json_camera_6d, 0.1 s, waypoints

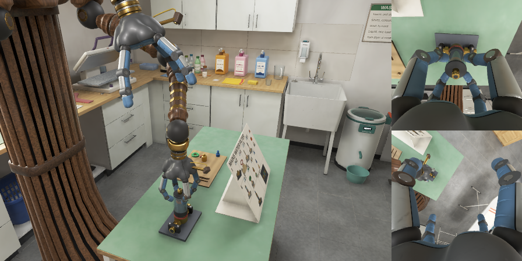R -100 -112 699, 31 91 27, -50 40 -77, 195, tips 0 -110 179, 109 0 179, 0 109 179, -109 0 179. L -61 256 1073, 1 90 43, 41 39 -82, 57, tips 0 37 178, 38 -1 178, 0 -40 179, -38 -1 179. Base. Camera 847, 0 -90 -43
{"right": {"position": [-0.100, -0.112, 0.699], "rotation": [0.810, -0.102, -0.577, -0.497, 0.401, -0.769], "gripper": 0.195, "thumb": [0.000, -0.110, 0.179], "index": [0.109, 0.000, 0.179], "middle": [0.000, 0.109, 0.179], "ring": [-0.109, 0.000, 0.179]}, "left": {"position": [-0.061, 0.256, 1.073], "rotation": [0.913, -0.182, 0.365, 0.408, 0.394, -0.823], "gripper": 0.057, "thumb": [0.000, 0.037, 0.178], "index": [0.038, -0.001, 0.178], "middle": [0.000, -0.040, 0.179], "ring": [-0.038, -0.001, 0.179]}, "base": [0.000, 0.000, 0.000]}

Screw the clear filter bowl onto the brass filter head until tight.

{"right": {"position": [-0.101, -0.112, 0.699], "rotation": [0.810, -0.103, -0.577, -0.497, 0.401, -0.769], "gripper": 0.195, "thumb": [0.000, -0.110, 0.179], "index": [0.109, 0.000, 0.179], "middle": [0.000, 0.109, 0.179], "ring": [-0.109, 0.000, 0.179]}, "left": {"position": [-0.061, 0.256, 1.074], "rotation": [0.592, -0.357, 0.723, 0.806, 0.250, -0.536], "gripper": 0.063, "thumb": [0.000, 0.040, 0.178], "index": [0.041, 0.000, 0.178], "middle": [0.000, -0.041, 0.179], "ring": [-0.042, 0.000, 0.179]}, "base": [0.000, 0.000, 0.000]}
